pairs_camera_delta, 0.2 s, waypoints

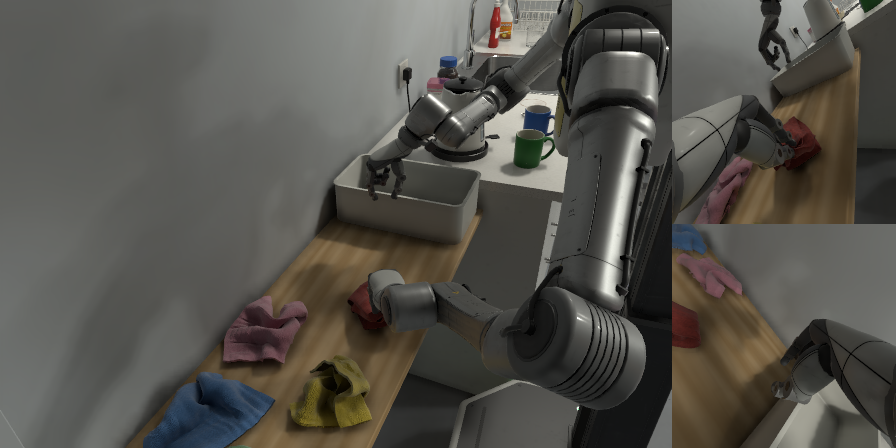R 124 -74 1317, 7 84 54, -100 4 7, 17, tips 15 28 134, 16 75 136, 7 47 80, -11 44 71. L 109 175 1083, -1 61 79, 21 78 -60, 0, tips 17 -43 134, 27 -55 136, 5 -54 135, -11 -52 132. Camera 818, -6 -84 -54

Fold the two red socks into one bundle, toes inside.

R: position x=+0 y=+0 z=+0 grip=+1 thumb thumb_x=+0 thumb_y=+0 thumb_z=+0 index index_x=+0 index_y=+0 index_z=+0 middle middle_x=+0 middle_y=+0 middle_z=-1 ring ring_x=+0 ring_y=+0 ring_z=+0 | L: position x=+5 y=+8 z=-2 rotation rx=+0.5 ry=+0.7 rz=+0.7 thumb thumb_x=+4 thumb_y=-33 thumb_z=-16 index index_x=-7 index_y=+20 index_z=-10 middle middle_x=+0 middle_y=+9 middle_z=-5 ring ring_x=+0 ring_y=+0 ring_z=+0
